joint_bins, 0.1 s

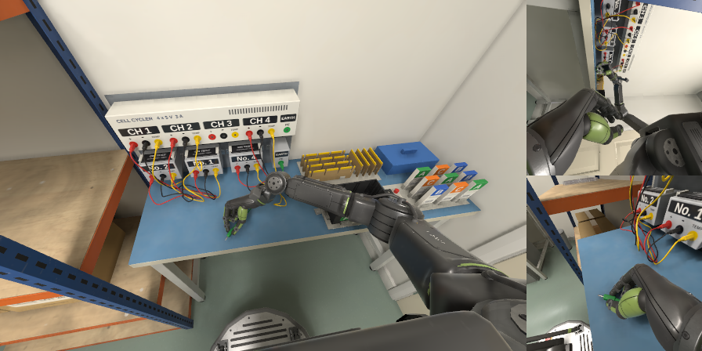R joints 49 24 -73 81 95 -51 -2, 403 47 14, -55 34 -77, 60 79 -8, 0, tips 15 37 124, 16 57 125, 6 44 72, -10 41 64, -21 39 58. L joints -45 13 12 76 145 -105 -17, 70 213 47, -6 -74 66, -96 22 15, 10, tips 15 -34 125, 21 -59 126, 4 -59 126, -13 -60 122, -28 -62 109. Torso joints 444. Base. Head -9 49. Camera 97 -11 611, 65 -10 -75, -15 -99 0

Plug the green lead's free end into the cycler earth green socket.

128 128 128 128 128 128 128 0 128 123 131 127 133 131 128 128 126 128 128 127 128 129 127 128 128 128 128 128 128 128 26 128 128 128 128 128 128 128 128 128 128 128 128 128 128 128 128 128 128 128 128 128
